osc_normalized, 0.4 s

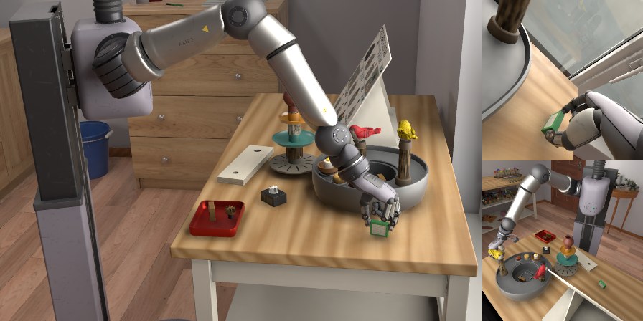R 549 -409 33, -1 0 -100, 82 -57 -1, 19, tips 13 17 104, 12 61 105, 5 37 55, -8 34 49. Base. Camera 111 -1516 672, 13 91 -39, 99 -16 -5

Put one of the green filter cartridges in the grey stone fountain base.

[-0.004, -0.002, 0.118, 0.000, 0.000, 0.000, 0.90, 0.000, 0.000, 0.000, 0.000, 0.000, 0.000, 0.000, 0.006, -0.006, 0.000, 0.006, -0.010, 0.000, 0.000, 0.000]
